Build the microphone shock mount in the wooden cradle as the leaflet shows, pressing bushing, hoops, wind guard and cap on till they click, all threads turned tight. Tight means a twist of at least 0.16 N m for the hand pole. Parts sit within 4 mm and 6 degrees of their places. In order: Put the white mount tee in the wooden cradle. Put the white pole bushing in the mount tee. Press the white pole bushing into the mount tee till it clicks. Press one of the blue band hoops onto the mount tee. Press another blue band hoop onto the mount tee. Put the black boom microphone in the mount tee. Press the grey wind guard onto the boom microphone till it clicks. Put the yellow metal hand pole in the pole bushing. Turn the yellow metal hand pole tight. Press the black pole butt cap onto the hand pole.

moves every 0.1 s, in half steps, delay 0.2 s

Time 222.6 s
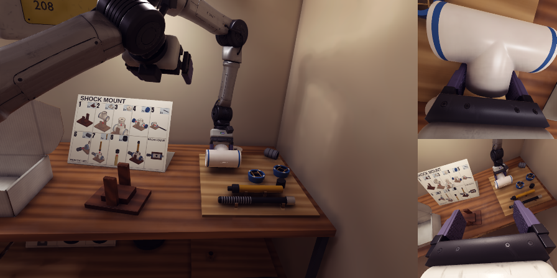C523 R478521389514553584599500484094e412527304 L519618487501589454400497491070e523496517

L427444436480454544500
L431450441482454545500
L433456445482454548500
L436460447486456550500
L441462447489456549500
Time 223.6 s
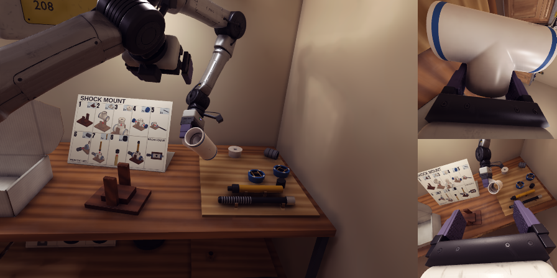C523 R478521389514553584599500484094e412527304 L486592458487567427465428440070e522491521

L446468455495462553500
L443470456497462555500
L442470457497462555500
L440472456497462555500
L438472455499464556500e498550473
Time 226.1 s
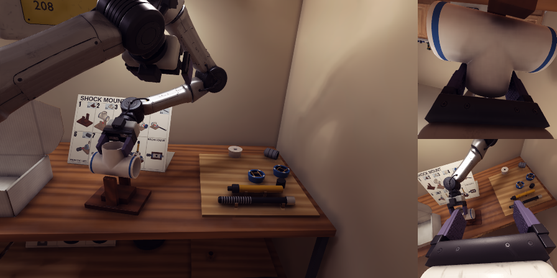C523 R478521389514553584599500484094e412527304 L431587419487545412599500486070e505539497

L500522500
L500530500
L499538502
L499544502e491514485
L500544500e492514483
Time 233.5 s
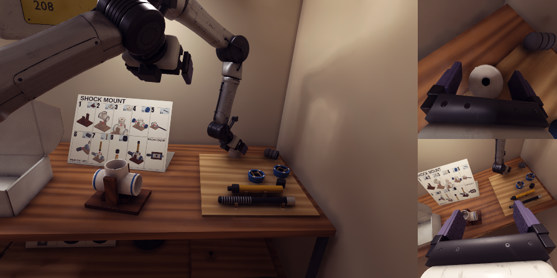C523 R478521389514553584599500484094e412527304 L542622516555564554570500428092e525512505

hold
L500500500500500500460
L500500500500500500460
L500500500500500500460
L500500500500500500490
L500500500500500500490
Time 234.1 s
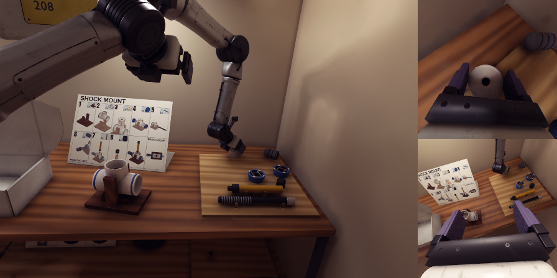C523 R478521389514553584599500484094e412527304 L542622516555564554570500428067e525512505

L500500500500500500490
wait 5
L496472495498498499500
L491444485496494500500
L471426459487482499500
L451426427477468500500
L431432406469454500500
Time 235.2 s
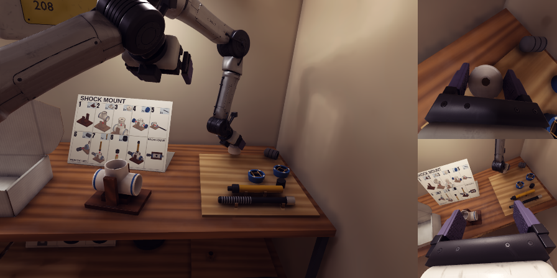C523 R478521389514553584599500484094e412527304 L540614514554565554572499430066e525507508

L427440401468444499500
L422452401467438501500e509484496
L422458401467434503500
L424462406472432507500
L422466410476432509500
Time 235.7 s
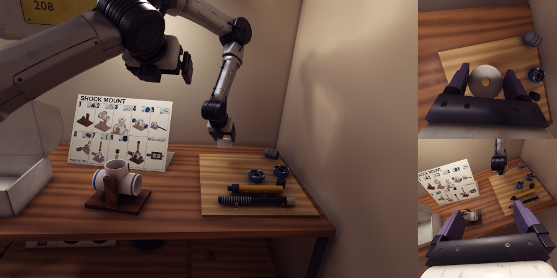C523 R478521389514553584599500484094e412527304 L522599490530580552594484470066e527498512

L420470409479432511500
L418470408483430513500
L417472407488428516500e510524469
L413472404494428517500e511530462
L410474402501430522500e508540456
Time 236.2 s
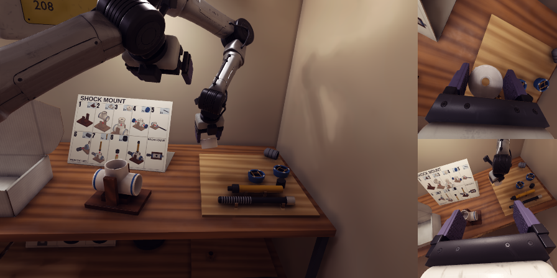C523 R478521389514553584599500484094e412527304 L503591467493590543595492532066e528500508

L404474401503432525500e504546451
L397476400508436529500
L393478399513440529500
L387484400519446530500
L386490407520452529500
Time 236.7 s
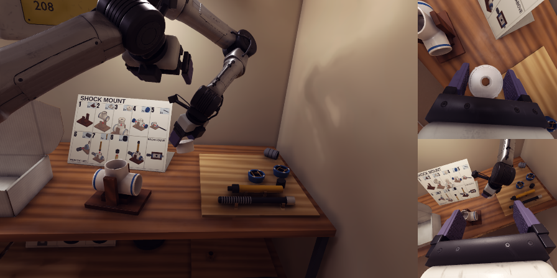C523 R478521389514553584599500484094e412527304 L479584442454583530561506579066e530510497

L384498417521462527500
L387506431519470523500e465572434
L403514455514480516500
L429518478506490509500
L460514492
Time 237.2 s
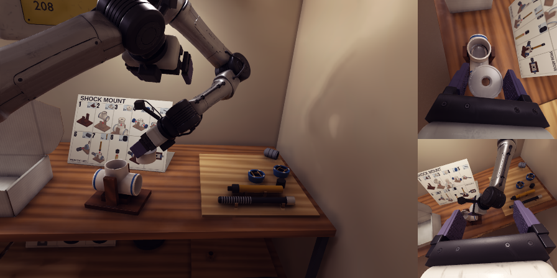C523 R478521389514553584599500484094e412527304 L451584421428566523530501595066e524529480

hold
L500502500
hold
L496500502
L481500505
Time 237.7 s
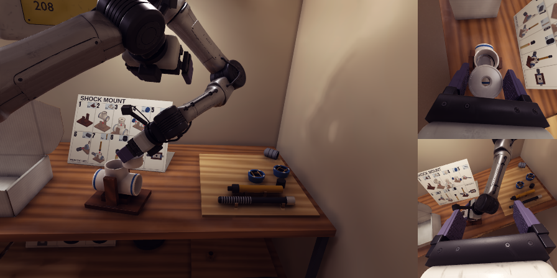C523 R478521389514553584599500484094e412527304 L444586420426563522528500596066e520535476

L463502510
L447504514
L444504515
L451504515
L462502512
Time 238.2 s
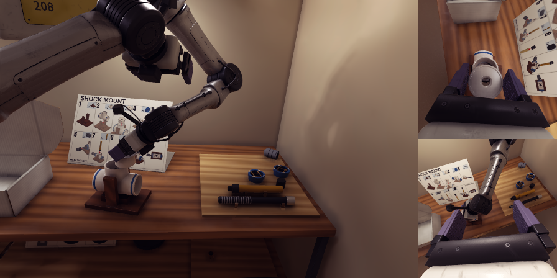C523 R478521389514553584599500484094e412527304 L436587422426563522528500596066e517537476

L480504506
L492508502500498500500
L500512500
L502512501
L500510500
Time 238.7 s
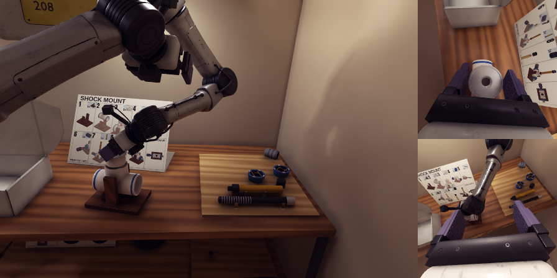C523 R478521389514553584599500484094e412527304 L429588424426563521527500596066e513541476

L500508500
hold
hold
hold
L500510500
L500520500
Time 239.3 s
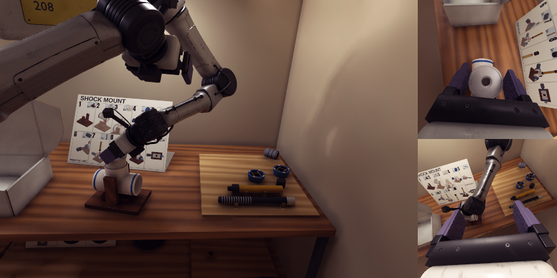C523 R478521389514553584599500484094e412527304 L429590424426563521527500596066e513541476

L500522500
L500518500500500500512
L502510501
hold
hold
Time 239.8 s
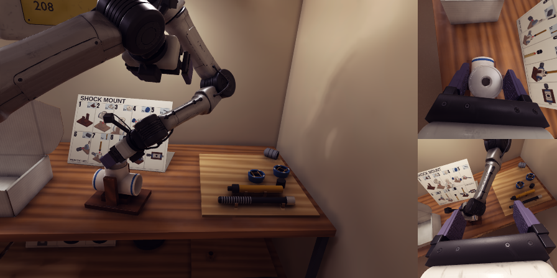C523 R478521389514553584599500484094e412527304 L429594424426563521527500596066e511542476

hold
hold
L500498500
L500486500
L500476500
L501480498
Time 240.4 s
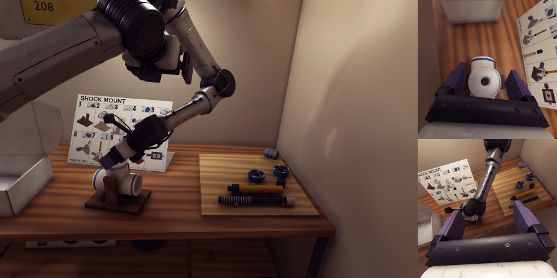C523 R478521389514553584599500484094e412527304 L429594424426563521527500596078e511542476

hold
hold
L500500500500500500462
hold
hold
hold
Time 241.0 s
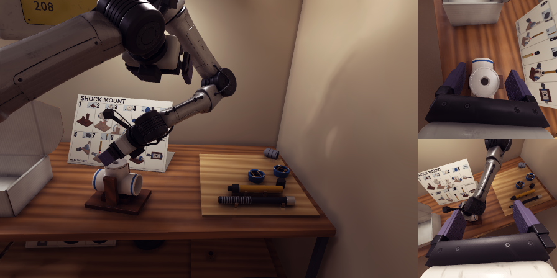C523 R478521389514553584599500484094e412527304 L429591424426563521527500596078e512541476

hold
hold
hold
hold
hold
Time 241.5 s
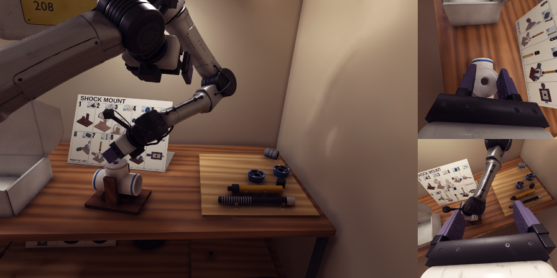C523 R478521389514553584599500484094e412527304 L429591424426563521527500596040e512541476

L500506500
L499514502
L497520501
L498522499
L501522498
L503528502501500498500
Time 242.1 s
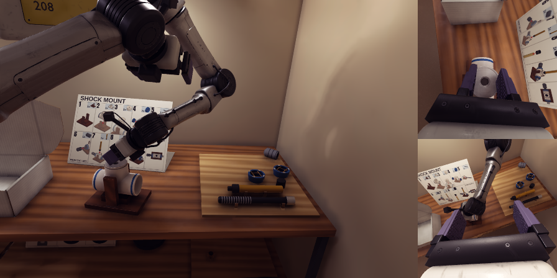C523 R478521389514553584599500484094e412527304 L429593424426563521527500596040e512542476

hold
hold
L501516503
L501508503
L501506503
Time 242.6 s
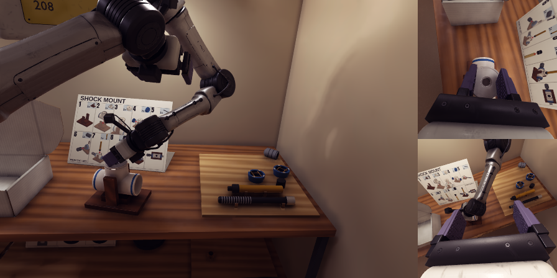C523 R478522389514553584599500484094e412527304 L429594423425562522527500596040e511542476

hold
hold
hold
L508488498e512490496
L517472496
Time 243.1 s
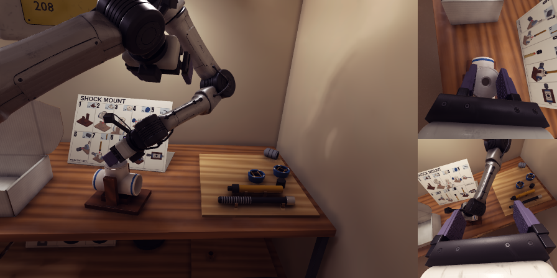C523 R478521389514553584599500484094e412527304 L429594424425563521527500596040e511542476

L520462494
L515466498
L508478498
hold
hold
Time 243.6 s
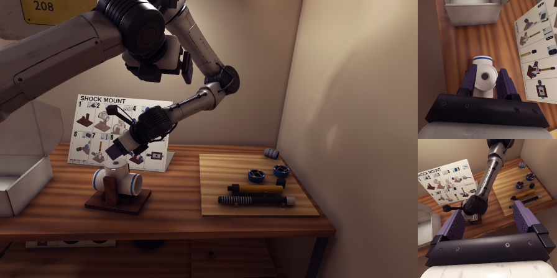C523 R478521389514553584599500484094e412527304 L433587423426563521527499596040e515539476

L500500500
B500500501
B504504506
B512511517
B521520531
B529529543
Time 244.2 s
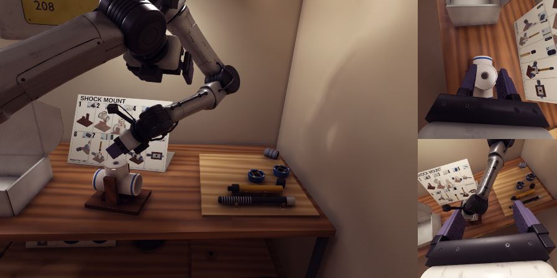C523 R479522390513553584599500485094e413527304 L433587423425563521526499596040e516539477

B538535553
B546539561
B551541567
B555541570
B558538571
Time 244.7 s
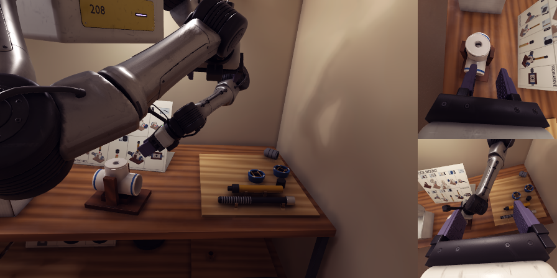C523 R508521404498553585600500502094e453527307 L458587428423563507509499600040e527539494

B558533568
B555528564
B550523557
B542517547
B533512536
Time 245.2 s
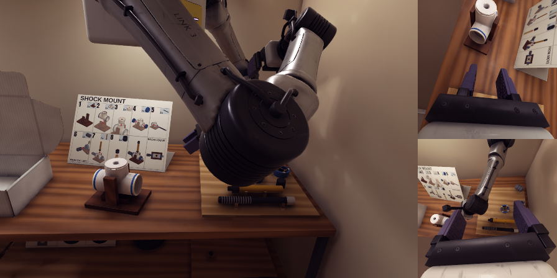C523 R544521425478553582597500526094e514527319 L489587436424563489485499599040e541539517

B521507524
B510503511
hold
hold
hold
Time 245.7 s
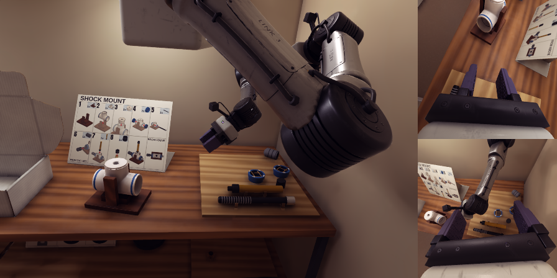C523 R557521433470553579594500535094e542527326 L501587439425563482476499597040e546539527

hold
hold
R531520515503502501500
R559546529505502502500
R568580540509504504500
R556604540509506504500
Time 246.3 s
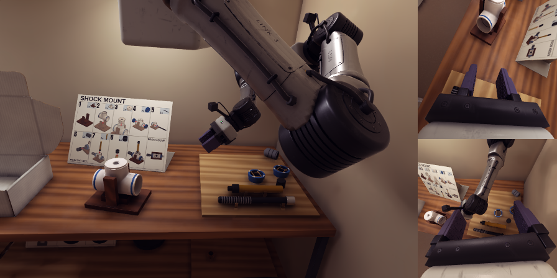C523 R559523434471553580594500534094e542527327 L501587439425563482476499597040e546539527

R536624537509506504500
R520632532508508502500
R504636528505508502500
R490638524503508501500
R480638522500508500500
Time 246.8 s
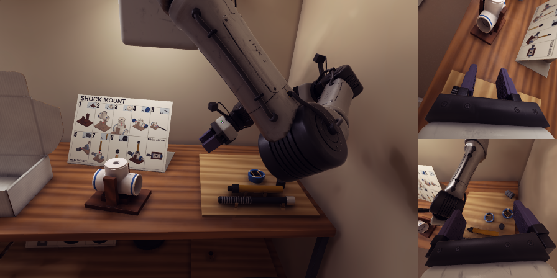C523 R571549443473545585595501530094e537538338 L501587439425563482476499597040e546539526

R472638520497508499500
R465634519495506498500
R462632518494504497500
R461626521494500497500
R462620523492500498500
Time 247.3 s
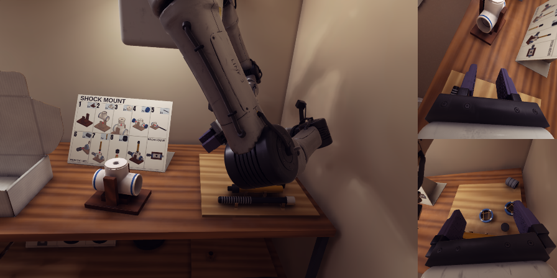C523 R566583449478545586597501525094e525549347 L501587439425563482476499597040e546539526

R470598523
R478572519496500497500
R491538512
R497514504
hold
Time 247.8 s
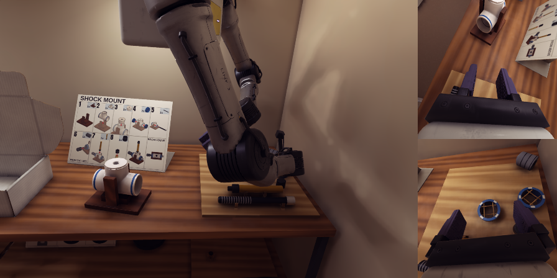C523 R557611454479549584597500524094e518554360 L501587439425563482476499597040e546539526

hold
R498514513
R493528524498500501500
R490536535
R490538535
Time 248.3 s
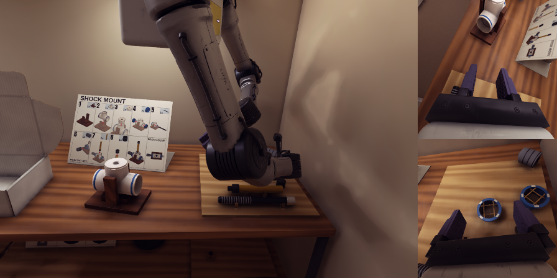C523 R557613455479550584597500524094e518554362 L501587439425563482476499597040e546539527

R491536530
R491528525
R496514514
hold
hold
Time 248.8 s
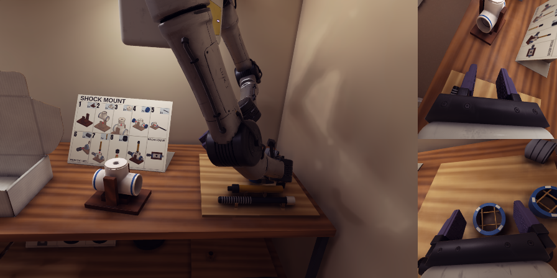C523 R554622463478550584597500525094e518554375 L501587439425563482476499597040e546539526

R502500499499500498460
R500500500500500500460
R500500500500500500460
hold
R500500500500500500460
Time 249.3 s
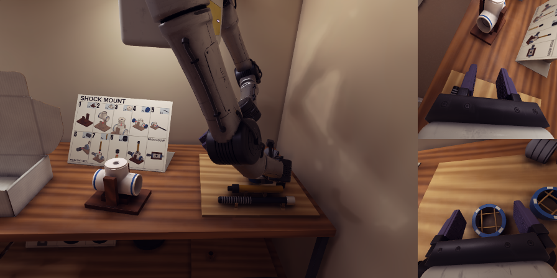C523 R554623464479550584597500525094e518554376 L501587439425563482476499597040e546539527

R500500500500500500460
R500500500500500500460
R500500500500500500490
R500500500500500500490
R500500500500500500490
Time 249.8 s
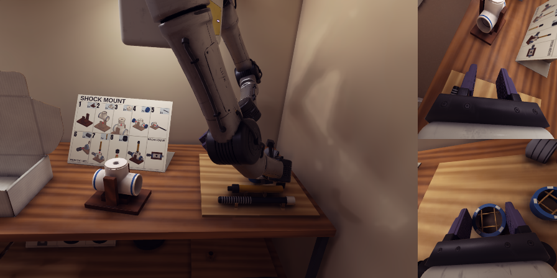C523 R554623464479550584597500525065e518554376 L501587439425563482476499597040e546539527

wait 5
R501476497
R502450492500502500500
R505420468498508501500
R504406441499514503500e482504384
R501406415502518504500
R497414403502522504500
